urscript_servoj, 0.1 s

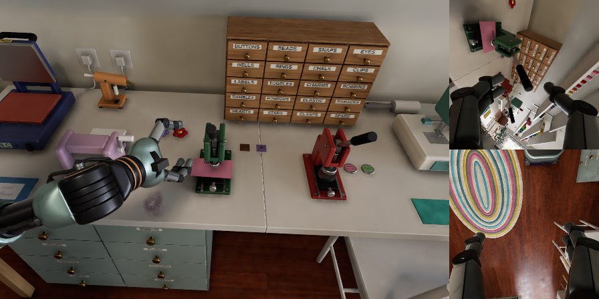R joints 57 0 58 0 -115 -90, 657 -238 322, 0 0 -100, 0 100 0, 126, tips 0 -75 146, 12 74 147, -12 74 147. L joints -15 -4 132 -61 -77 -105, 408 425 309, 40 84 -37, -17 47 87, 65, tips 0 42 146, 12 -40 147, -12 -41 146. Torso joints 849. Camera 505 -22 749, -1 71 -71, 100 4 3
servoj([1.0006, -0.0003, 1.0127, -0.0014, -2.0131, -1.5711]) # right
rq_move(0) # right
set_thumb([0.000, -0.075, 0.146]) # right
set_index([0.012, 0.074, 0.147]) # right
set_middle([-0.012, 0.074, 0.147]) # right
servoj([-0.2620, -0.0640, 2.3029, -1.0632, -1.3422, -1.8401]) # left
rq_move(123) # left
set_thumb([0.000, 0.042, 0.146]) # left
set_index([0.012, -0.040, 0.147]) # left
set_middle([-0.012, -0.041, 0.146]) # left
set_torso([0.849])

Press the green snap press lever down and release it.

halt
